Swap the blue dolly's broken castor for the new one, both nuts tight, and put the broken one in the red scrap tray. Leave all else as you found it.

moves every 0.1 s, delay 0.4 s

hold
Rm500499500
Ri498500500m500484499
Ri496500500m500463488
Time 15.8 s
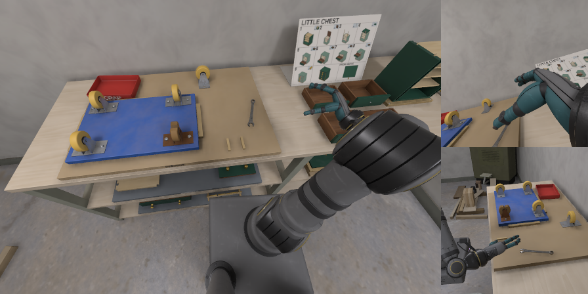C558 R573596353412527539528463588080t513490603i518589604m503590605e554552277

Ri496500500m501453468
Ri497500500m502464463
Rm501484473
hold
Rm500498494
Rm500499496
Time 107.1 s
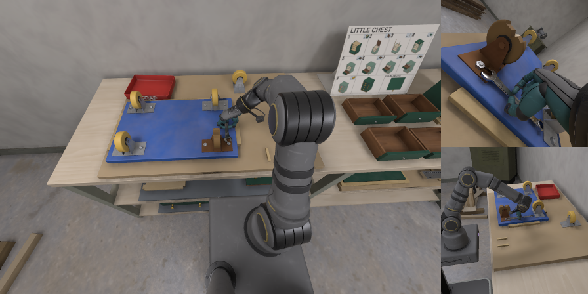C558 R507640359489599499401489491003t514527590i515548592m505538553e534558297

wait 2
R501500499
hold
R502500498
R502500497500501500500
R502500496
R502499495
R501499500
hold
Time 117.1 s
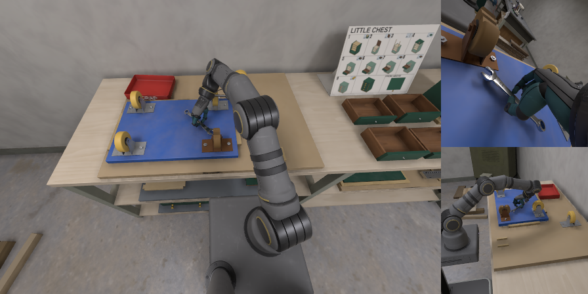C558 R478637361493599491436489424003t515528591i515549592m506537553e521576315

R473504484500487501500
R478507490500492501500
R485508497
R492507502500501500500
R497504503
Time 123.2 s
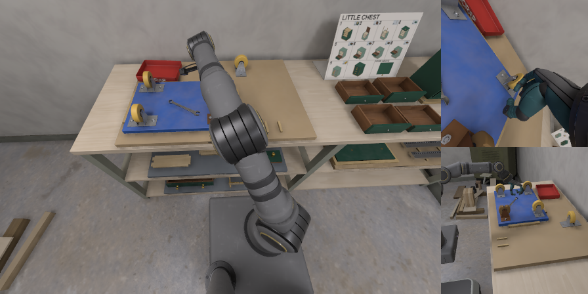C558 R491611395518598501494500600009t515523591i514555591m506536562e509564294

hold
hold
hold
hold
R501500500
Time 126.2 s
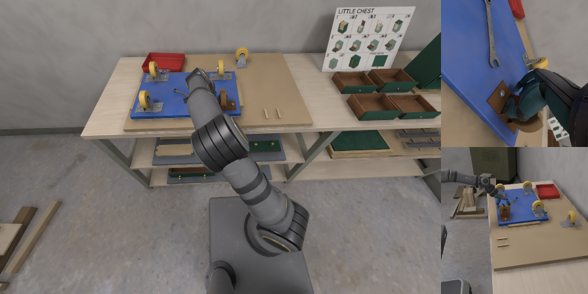C558 R494634392534594502495500600009t515523591i514555591m506536562e501568292

R499503496
R486500497m499500501
R473500499
R473500509
R483501517
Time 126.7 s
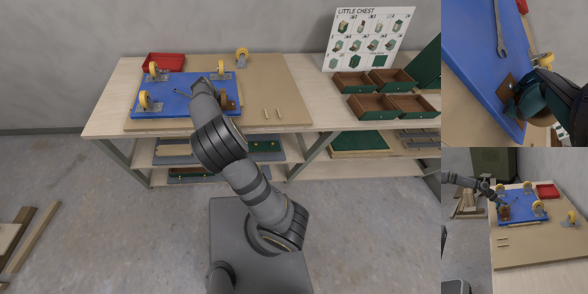C558 R498640390534594502495500600009t515523591i514555591m506536562e501568291

R510500518i501496499
R528500510i500498500
R528499494
R518500484t497503499i499500500
R492500483
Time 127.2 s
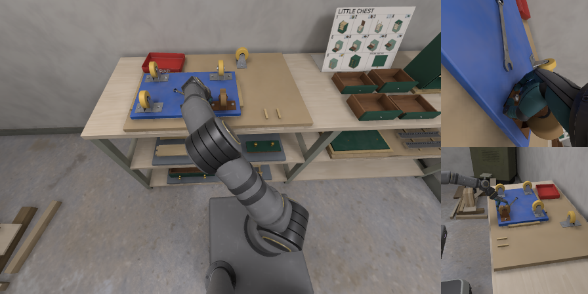C558 R490640392534594502495500600010t515523591i514556592m505536563e498572293

R474499490
R474500506
R483501517500499500500i500497499
R509500518i500497499
R528499510
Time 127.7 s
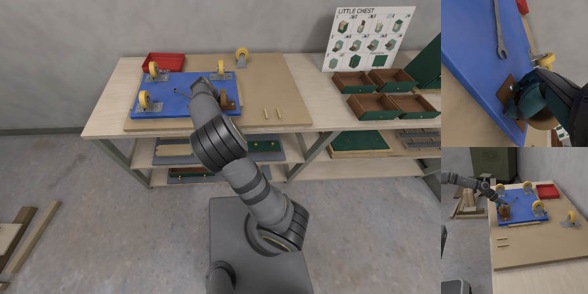C558 R496640390534594502495500600009t514524590i514555592m505536563e500569291

R528499494
R520500484t497502500
R492500483t498502500
R473499490
R474499506
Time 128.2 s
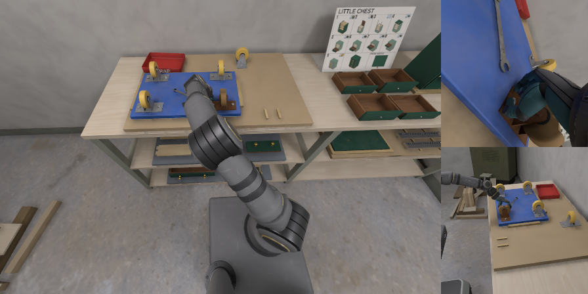C558 R492640394534594502494500600010t516523590i514555591m505536563e500572295

R484500517
R510500518t501500500
R528500510i500499500
R528499494e506489492
R519500484t496503499
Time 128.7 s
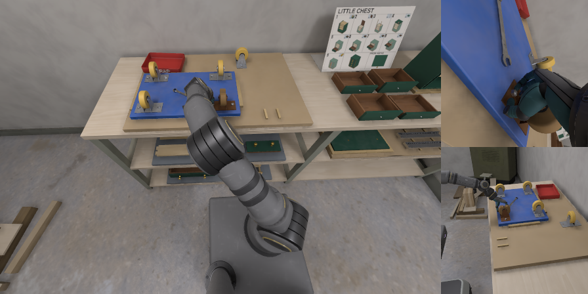C558 R491640390534594502494500600010t514524591i514557592m505536563e499570291

R492500483
R474499490
R474499506
R484500517t501500500
R509500518
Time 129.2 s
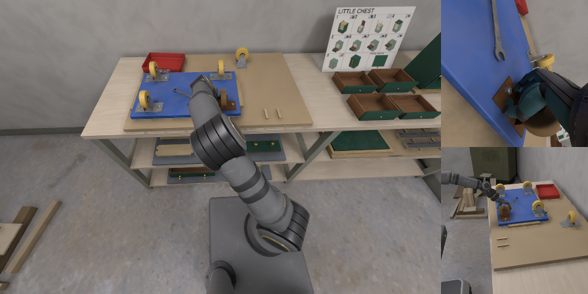C558 R497640392534594502494500600009t515523591i514555592m505536563e500570292

R528500510
R528499494
R519499484t496503500
R492500483
R474500490
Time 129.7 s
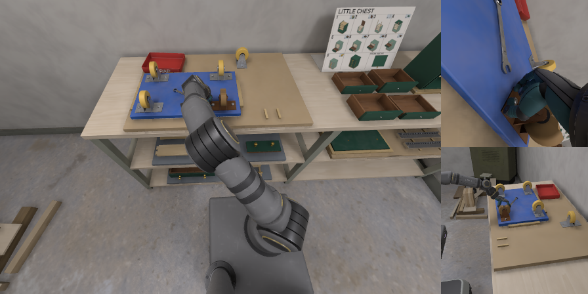C558 R491640394535594502495500600009t514524590i514556592m505536563e498573294

R474500506
R483500517
R509499518
R528499510
R528499494
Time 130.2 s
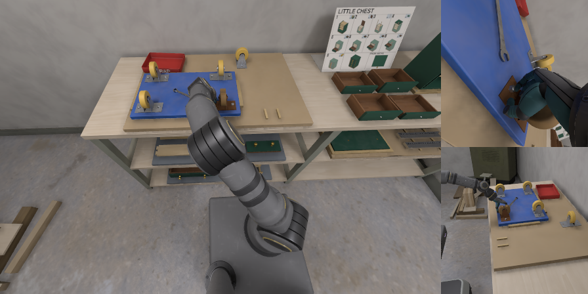C558 R494640390534594502495499600010t514524591i514558593m505536563e499570291

R522500484t497503499
R507500483
hold
hold
hold
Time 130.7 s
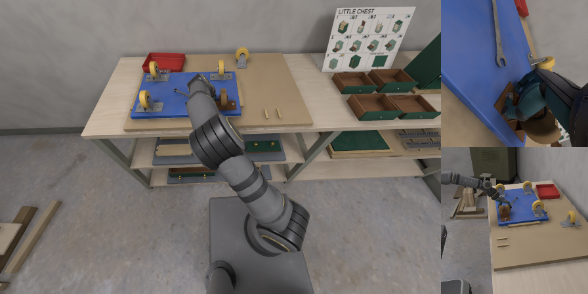C558 R496640394534594502495500600011t515522591i514555592m505536563e500571294

R501500500
R499500500
R486500499
R473499500
R473499509
R482500518i501496498
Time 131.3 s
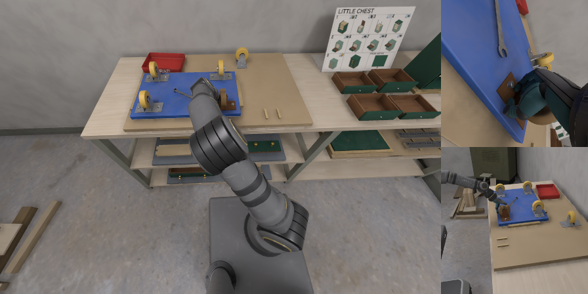C558 R498640390534594502494500600009t514524591i514555592m505536563e501568290

R509500518
R528500511
R528499494
R518499484
R492499482
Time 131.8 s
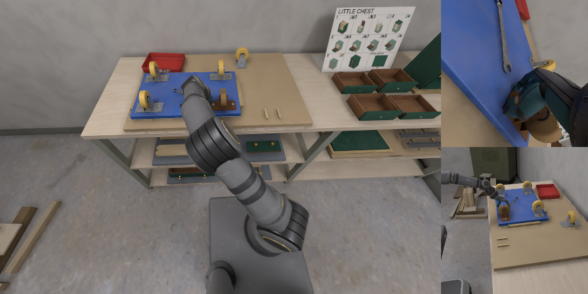C558 R490640393535594502495500600009t514524591i514556592m505536563e498572293

R474499490
R475500506
R483501517
R509500518
R528500510
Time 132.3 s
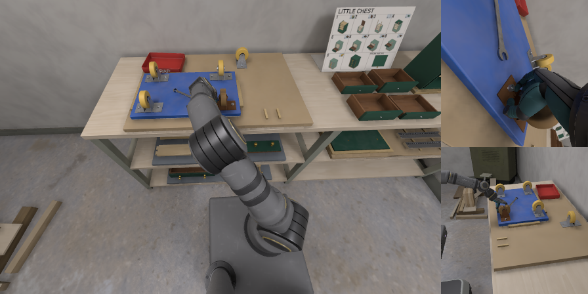C558 R495640390534594502495500600010t514524591i514556592m505536563e500569291

R528499494
R520499484
R492499483
R473499490
R474500506
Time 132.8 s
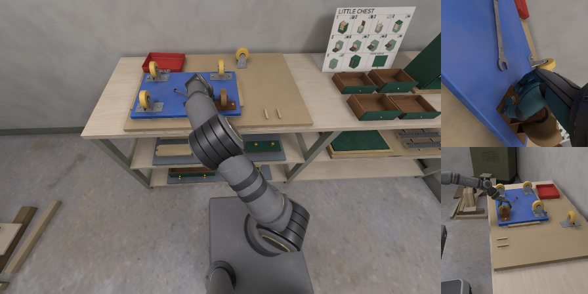C558 R495640394534594502494500600012t517521591i515555592m505536563e500572295

R483502516
R510501518
R528500510
R528499494
R520499484e503487484
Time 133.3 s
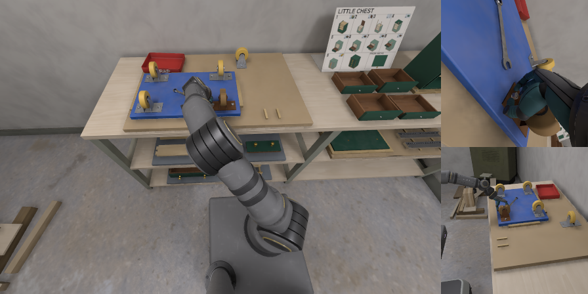C558 R490640391534594502495500600009t514524591i514556592m505536563e499570291

R493499483e494495484
R473499490
R474500506
R483501517
R510500518
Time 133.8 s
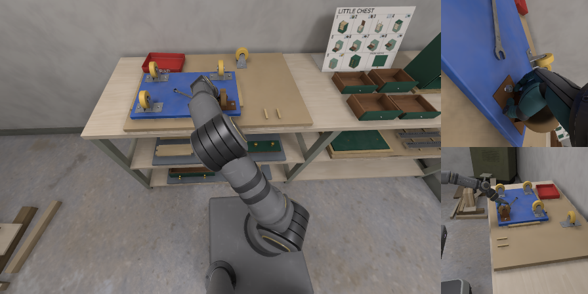C558 R497640391534594502494500600009t514523591i515555592m505536563e501569293

R528500510
R528499494
R518499484
R491499482
R474499490
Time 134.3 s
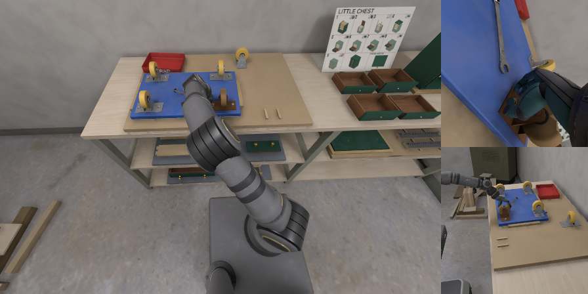C558 R492640394534594502494500600011t516522591i515555592m505536563e498573294

R474500506
R483501517
R509500518
R528500511
R528499494
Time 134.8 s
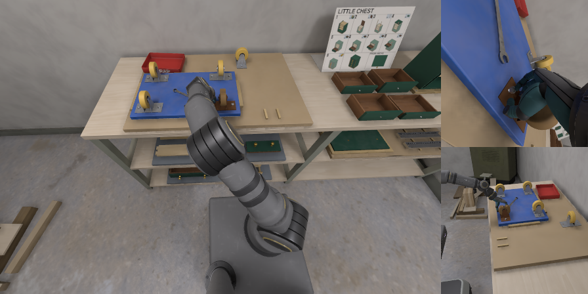C558 R492639390534594502495499600011t514524591i514559593m505536563e499569290

R519499484
R492499482
R474499490
R474500506
R483502516
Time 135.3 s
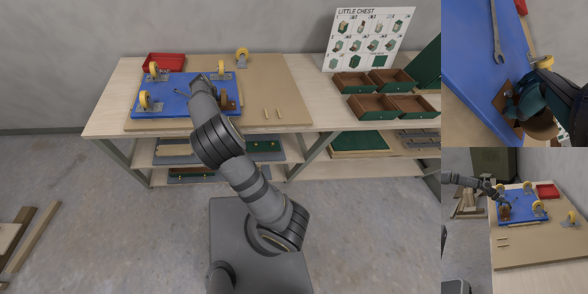C558 R497640393534594502495500600010t515523591i515555592m505536563e500571294

R509501518
R528500510
R528499494
R523499484
R509500484
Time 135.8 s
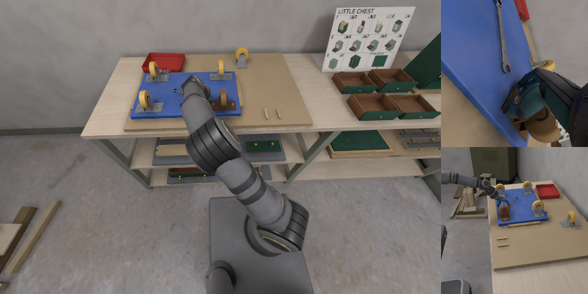C558 R490640393535594502495500600009t514524591i515555592m505536563e498572293

hold
hold
hold
R485499499
R472499500
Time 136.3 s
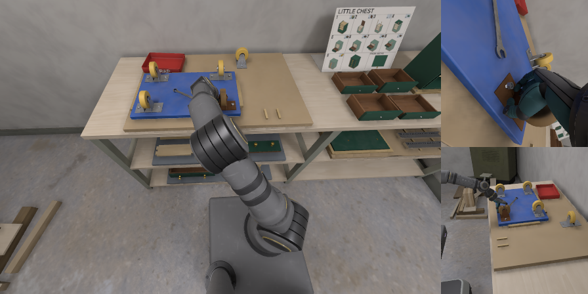C558 R498640390534594502494500600009t514524591i515555592m505536563e501568291

R472499509
R482500517
R509500518
R528500510
R528499494
R519499484
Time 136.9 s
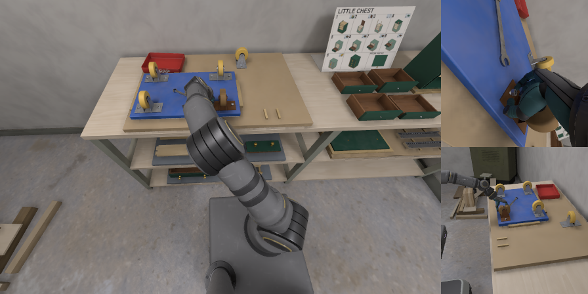C558 R491639390534594502495500600010t514524591i514557593m505536563e498570291

R492500483e494496484
R474499490
R474500506
R483500517
R510500518
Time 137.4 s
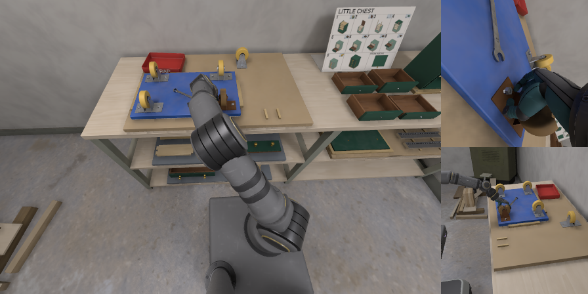C558 R497639392534594502494500600010t514523591i515555592m505536563e501569293

R528500511
R528499499
R520499493
R507500492
hold
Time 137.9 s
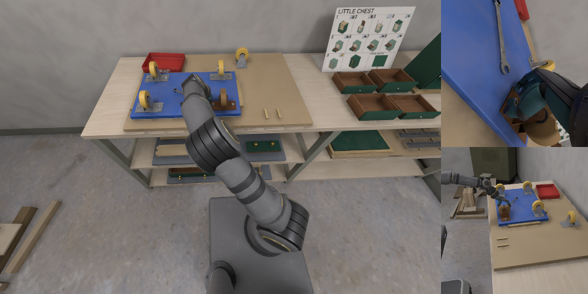C558 R491639394535594502495500600009t514524591i515555592m505536563e498573294

hold
hold
hold
hold
hold
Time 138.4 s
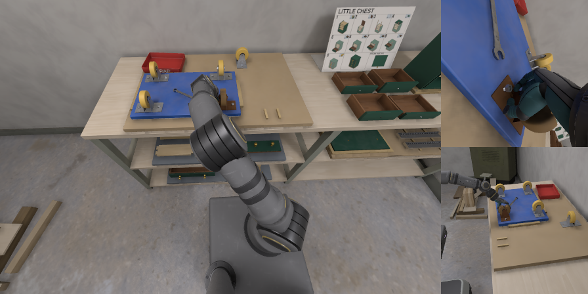C558 R498639392534594502494500600009t514524591i515555592m505536563e501569293

R502502495
R500503491
R486503490
R473502495
R474501508
R485501517
R510500518
R528499511
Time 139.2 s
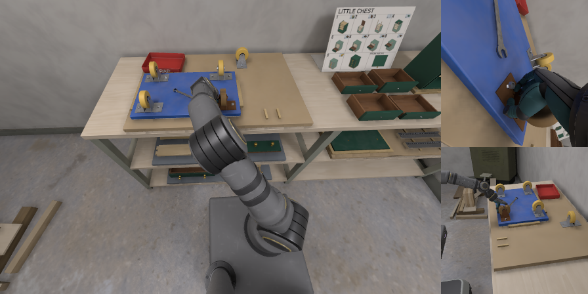C558 R498640391534594502494500600009t514524591i515555592m505536563e500569291

R528499494
R517499484
R491500482
R474499490
R474500506
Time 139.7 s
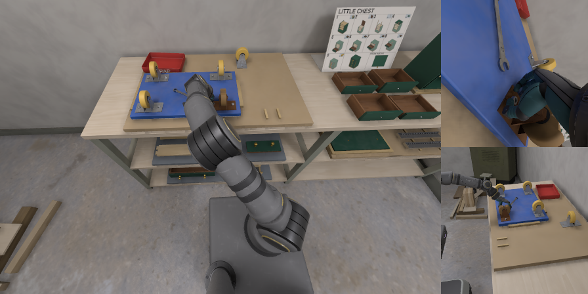C558 R493640395534594502494500600011t515521591i515555591m505536563e499572295

R485500517
R510500518
R528500511
R528499494
R518499484
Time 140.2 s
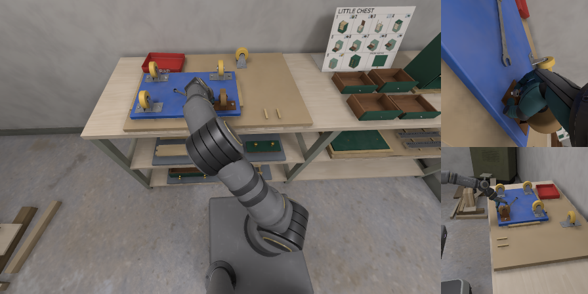C558 R491640390534594502494500600010t514524591i514557592m505536563e498571291

R491500482
R474500490
R474500506
R485500517
R510499518
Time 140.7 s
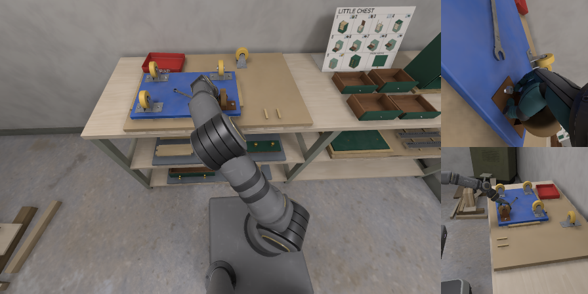C558 R498640392534594502494500600009t514523591i515555592m505536563e501569293

R528500510
R528499494
R518499484
R491499482e493496484
R474499490
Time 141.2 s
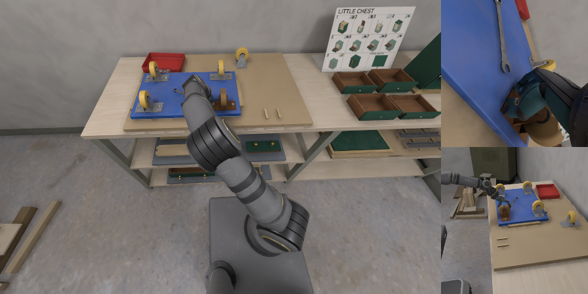C558 R490640393535594502495500600009t514524591i515555592m505536563e499573295

R474500506
R485501517
R510500518
R527500510
R528499494
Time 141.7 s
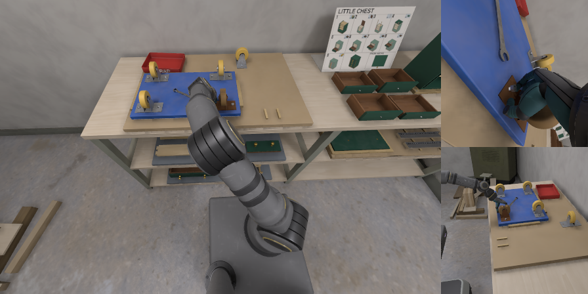C558 R494640390534594502495499600010t514524591i514558593m505536563e499570291

R517499484
R491499482
R474499490
R475499506
R486501517
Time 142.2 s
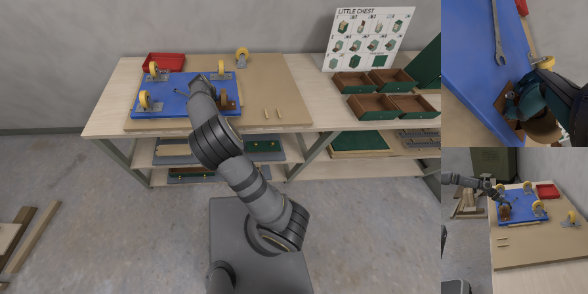C558 R497640394534594502495500600010t514522591i515555592m505536563e500571294

R511500518
R527500511
R527499494
R516499484
R491500482
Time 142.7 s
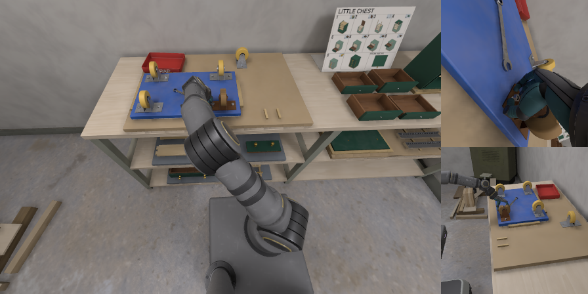C558 R490640392534594502495500600009t514524591i515555592m505536563e498572293

R474499490
R475500506
R483500517
R495500517
hold
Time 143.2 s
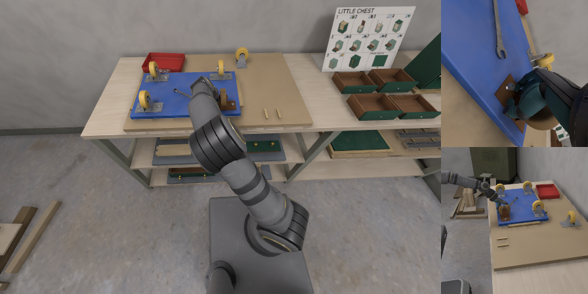C558 R496640391534594502494500600009t514524591i515555592m505536563e500569291

R501500503
hold
hold
R516499501
R529499500
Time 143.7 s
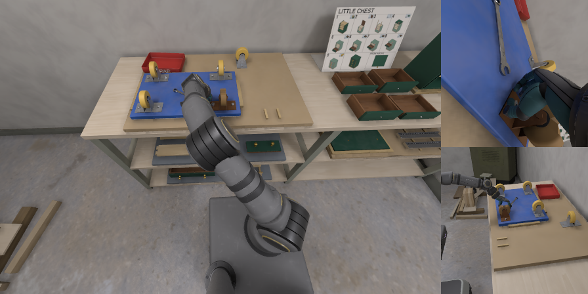C558 R490640395534594502495500600009t514524591i515555592m505536563e498574295

R530499491
R520500483
R492500482
R473499490
R474499506
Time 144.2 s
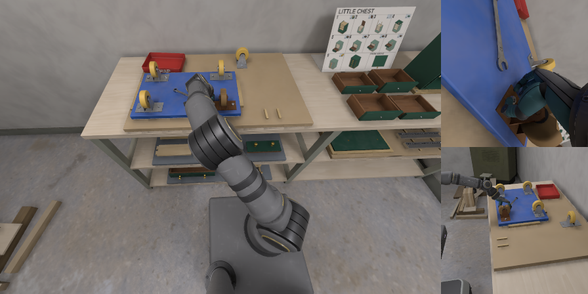C558 R495640395534594502494500600011t517521591i515555592m505536563e499572295

R485500517
R511500518
R528500511
R528499494
R517499484
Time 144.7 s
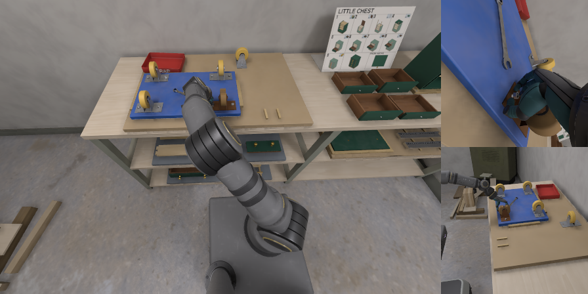C558 R491640391534594502494500600009t514524591i515556592m505536563e498571291

R491500482
R474499490
R474500506
R485500517
R510500518
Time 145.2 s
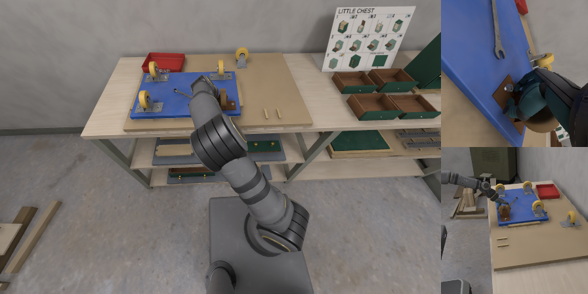C558 R497640391534594502494500600009t514524591i515555592m505536563e501569293

R528500511
R528499494e506489493
R518499484
R491499482
R474499490
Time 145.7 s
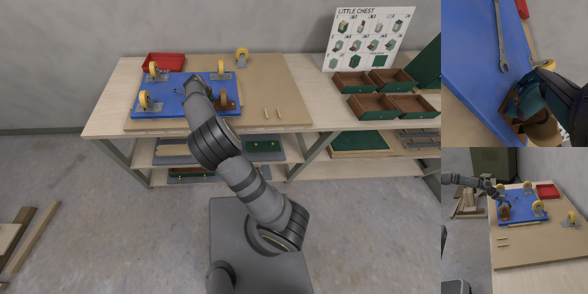C558 R492640394534594502495500600010t515523591i515555592m505536563e499573294

R474500506
R485501517
R510500518
R528499510
R528499494
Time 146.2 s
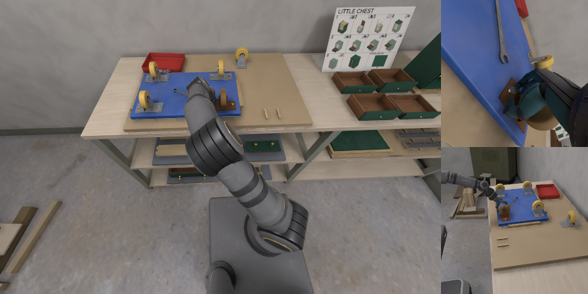C558 R493640390534594502494500600010t514524591i514558593m505536563e499570290

R518499484
R491500482
R474499490
R474499506
R485500517
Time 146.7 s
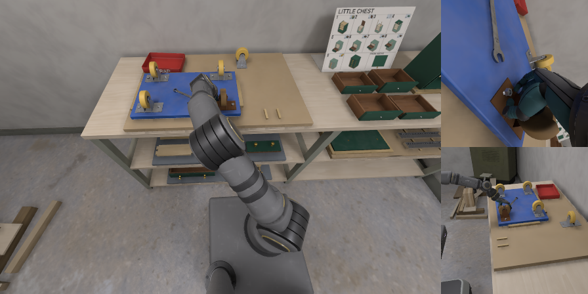C558 R497640394534594502495500600010t514522591i515555592m505536563e500571294

R510500518
R528500510
R528499494
R517499484
R491500482
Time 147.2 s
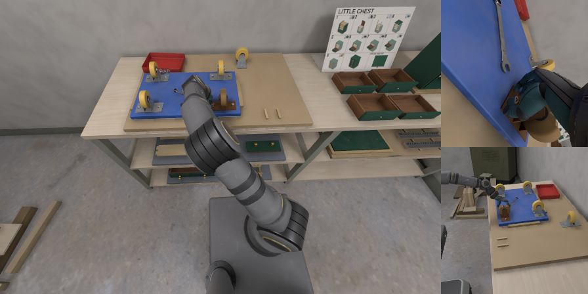C558 R490640393534594502495500600009t514524591i515555592m505536563e498572293

R474500490
R475500506
R485500517
R510499518
R527500511
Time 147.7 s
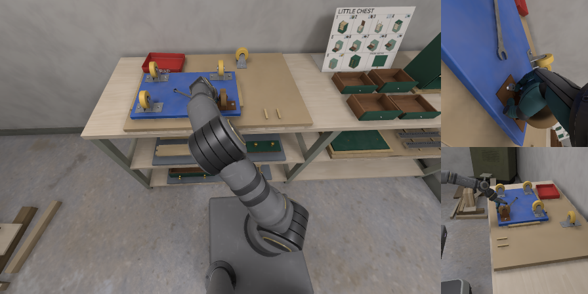C558 R495640390534594502494500600009t514524591i515556592m505536563e500569291

R528499494
R518500484
R491500482
R474499490
R474500506
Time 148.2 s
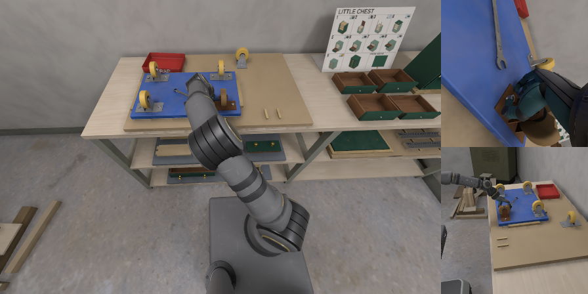C558 R495640395534594502495500600012t515521591i515555592m505536563e499572295

R483500517
R495500517
hold
hold
hold
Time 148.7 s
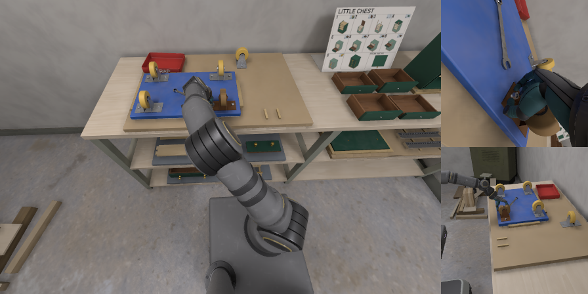C558 R491640391534594502495500600009t514524591i515556592m505536563e498571291

hold
R516499501
R529499500
R530499491
R522500483
R498500484t495500500
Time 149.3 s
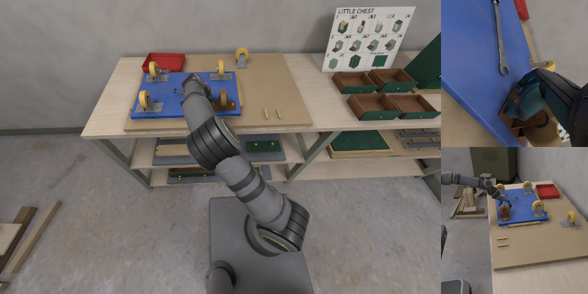C558 R490640395534594502494500600009t514524591i515555592m505536563e498573295

R474500490t498500500
R473500506
R485501517
R511500518
R528500511t501500500e507498506
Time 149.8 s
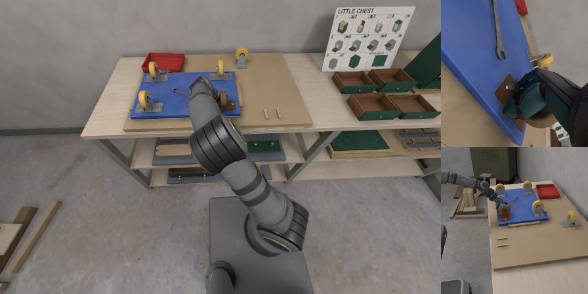C558 R495639390534594502494499600009t515524590i515556592m505536563e500569291

R528499494
R517498484t498502499
R492499482
R474499490
R475500506
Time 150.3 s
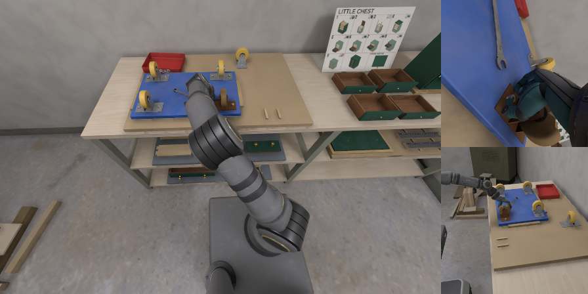C558 R495640395534594502495500600011t516522591i515555592m505536563e499572295

R485501517
R510500518
R527500511
R528499499
R522500494
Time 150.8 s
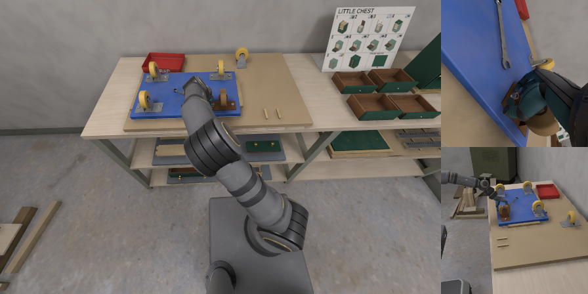C558 R491639391534594502494500600009t514524590i515556592m505536563e498571291

R508500493
R502500495
hold
Rm501501500
hold
